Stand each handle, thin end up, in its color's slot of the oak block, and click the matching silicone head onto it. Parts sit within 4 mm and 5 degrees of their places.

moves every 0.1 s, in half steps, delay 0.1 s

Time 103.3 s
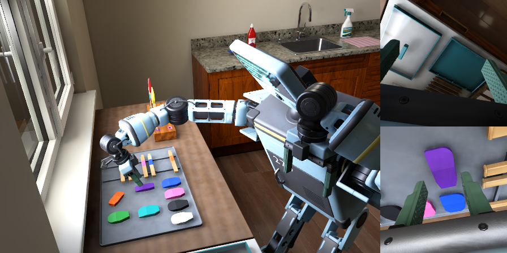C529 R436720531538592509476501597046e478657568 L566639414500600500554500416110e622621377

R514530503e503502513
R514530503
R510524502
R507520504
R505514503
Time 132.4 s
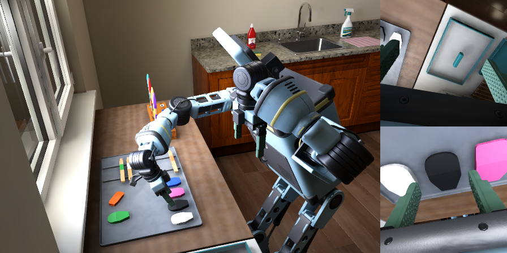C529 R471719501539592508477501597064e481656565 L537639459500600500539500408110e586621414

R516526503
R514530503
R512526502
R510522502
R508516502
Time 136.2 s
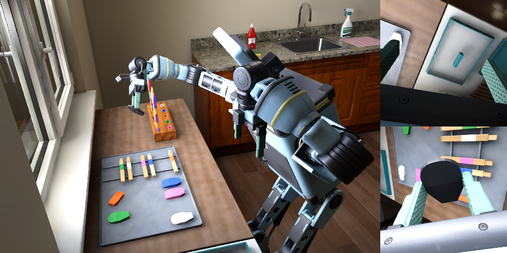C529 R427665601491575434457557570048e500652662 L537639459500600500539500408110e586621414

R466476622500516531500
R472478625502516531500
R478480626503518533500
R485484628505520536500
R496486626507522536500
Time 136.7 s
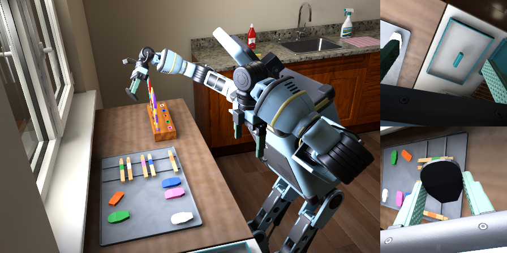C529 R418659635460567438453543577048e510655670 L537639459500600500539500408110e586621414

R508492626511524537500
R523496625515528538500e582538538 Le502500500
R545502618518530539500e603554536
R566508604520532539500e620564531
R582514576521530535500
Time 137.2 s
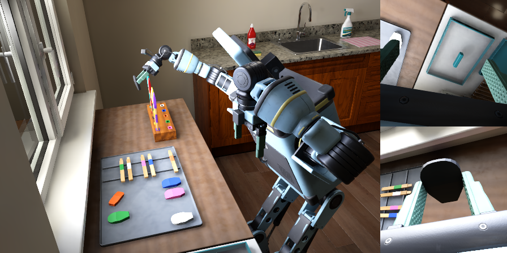C529 R422657669425552459463518591048e531664681 L537639459500600500539500408110e586621414

R582522548519526528500
R543534519511516517500
R500540500
R487528495
R494510499
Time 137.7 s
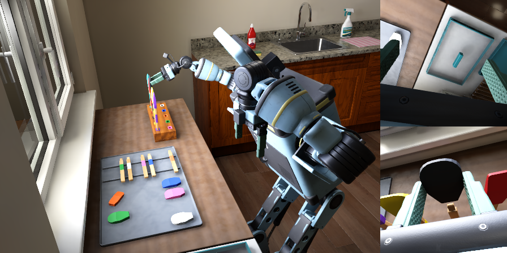C529 R436665681410539481479500598050e556674683 L537639459500600500539500408110e586621414

R500500500
hold
R500500500
R504504499500500502500
R509506498502498502500e509514498
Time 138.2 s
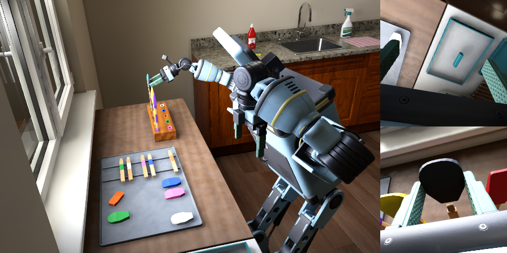C529 R435666681410539481479500598052e556674683 L537639459500600500539500408110e586621414

R509512498502498502500
R502516498
R500520500
R500522500
R500514500
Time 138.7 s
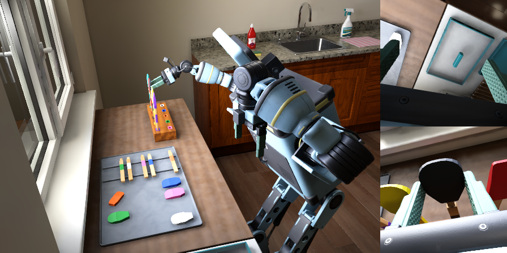C529 R437670680410538480478499598052e558677683 L537639459500600500539500408110e586621414

hold
hold
R500508500
R500514500
R500524500
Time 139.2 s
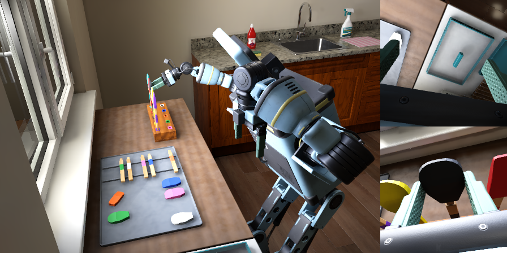C529 R437671680409537480478499598052e559677683 L537639459500600500539500408110e586621414

R500528502
R500528500
R498530500
R498530502
R498520502
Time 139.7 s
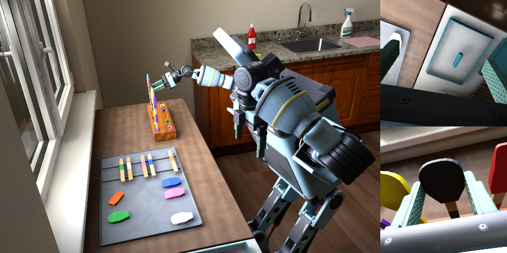C529 R437674680409535480478498598053e560678683 L537639459500600500539500408110e586621414

hold
R498512502e494506499
R498502502e492500500
R498494502
R500488502
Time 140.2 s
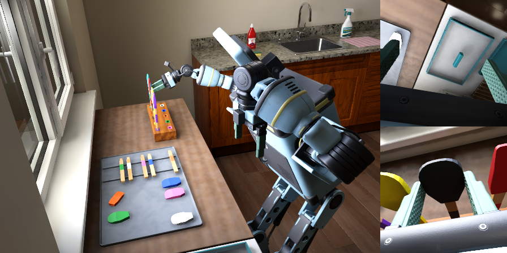C529 R437674680409537480478499598052e559679683 L537639459500600500539500408110e586621414

R500486500
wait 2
R500500500
R500502500
R500508500
R500516500
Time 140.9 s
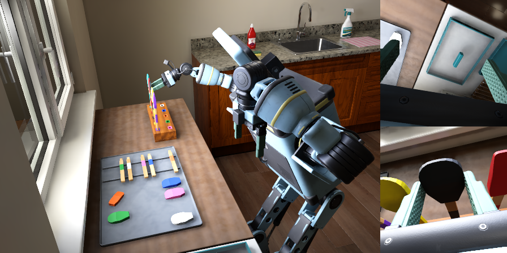C529 R437672680410538480478499598052e559678683 L537639459500600500539500408110e586621414

hold
hold
R500504500500500500510
hold
hold
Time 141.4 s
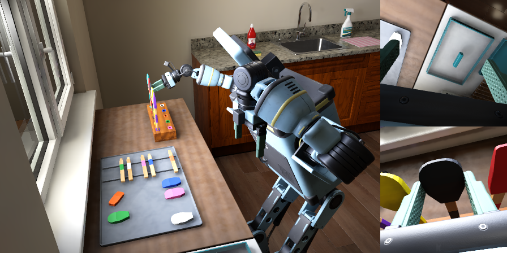C529 R437674680409537480478499598058e560678683 L537639459500600500539500408110e586621414

hold
R506498501
R527488506
R550474506498502498500e536508495
R561448492493506492500e535496497
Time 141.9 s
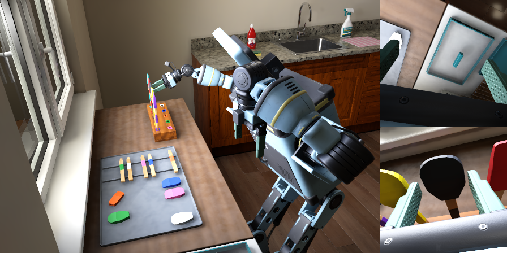C529 R439674681409537480478499598062e561679682 L537639459500600500539500408110e586621414

R557426471488512487500e522474503
R540422445484518480500e500458508
R522430425482522478500e477448512
R502444411480524477500e453450511
R492460402478526477500
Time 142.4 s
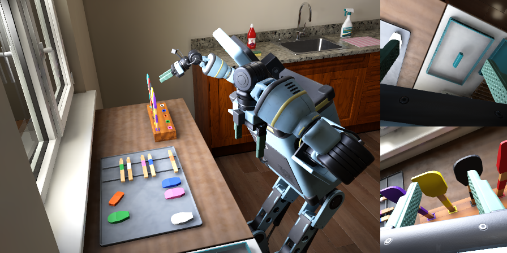C529 R452656671413547486491512599062e565671683 L537639459500600500539500408110e586621414

R482478392479528475500
R475490386479528475500
R469502385477530475500
R465512386477530473500
R460524387477530473500
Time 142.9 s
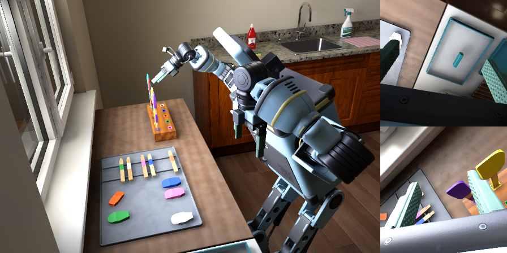C529 R447651641424565496521531593062e539659683 L537639459500600500539500408110e586621414

R458534389477530473500
R459544393478530471500
R457552395478530469500
R457560401476530466500e407498427
R457568405474530466500e423500429
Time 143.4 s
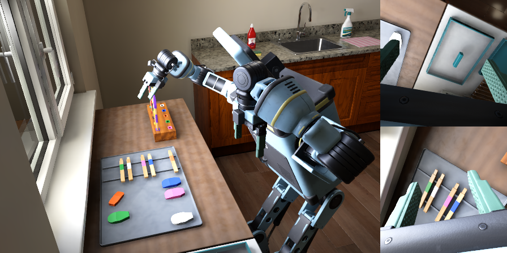C529 R436660611444583499555538574062e504656666 L537639459500600500539500408110e586621414

R457574413474528466500
R458586416473528464500
R461592424469526461500
R461598431468526459500
R465602442466524458500
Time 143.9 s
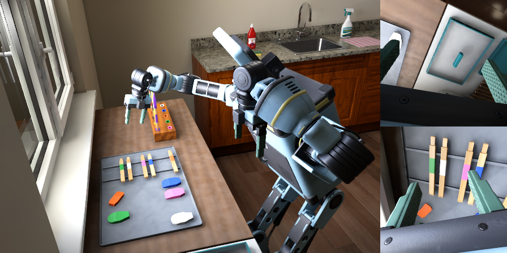C529 R425682587475596487584528547062e487660647 L537639459500600500539500408110e586621414

R468606448462522457500
R471604461462520459500
R478600469465518464500
R489578475476510479500
R499552477
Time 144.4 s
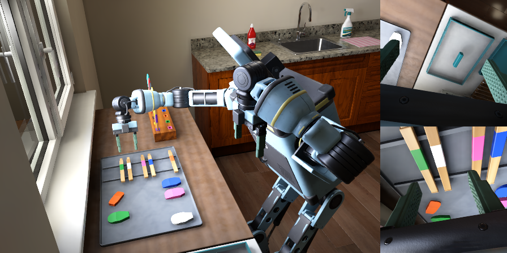C529 R417710574508590457597502524062e480673633 L537639459500600500539500408110e586621414

R503526486
hold
hold
hold
R500500500500502500463
